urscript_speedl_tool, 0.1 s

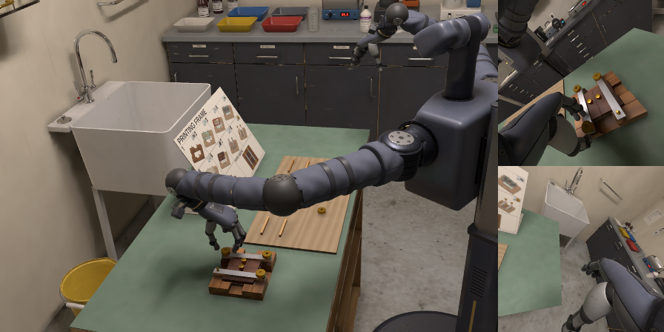R 364 674 1831, 0 100 0, -66 0 76, 96, tips 15 -12 123, 21 106 124, 4 106 125, -13 107 122, -28 104 102. L -139 902 1152, 0 100 0, -99 0 15, 34, tips 15 -22 124, 24 -71 125, 6 -71 125, -10 -40 65, -22 -40 57. Base. Camera 966, -4 50 87, 100 8 0

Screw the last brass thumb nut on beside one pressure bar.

speedl(in_tool([0.000, 0.000, 0.000, 0.00, 0.00, 0.00]), a=5) # right
rq_move(0) # right
set_thumb([0.000, 0.000, 0.000]) # right
set_index([0.000, 0.000, 0.000]) # right
set_middle([0.000, 0.000, 0.000]) # right
set_ring([0.000, 0.000, 0.000]) # right
set_little([0.000, 0.000, 0.000]) # right
speedl(in_tool([-0.121, -0.133, -0.044, 0.01, 0.00, -0.63]), a=5) # left
rq_move(162) # left
set_thumb([0.000, 0.000, 0.000]) # left
set_index([0.000, 0.000, 0.000]) # left
set_middle([0.000, 0.000, 0.000]) # left
set_ring([0.001, 0.000, 0.012]) # left
set_little([0.000, 0.000, 0.000]) # left
set_base([0.000, 0.000, 0.00])
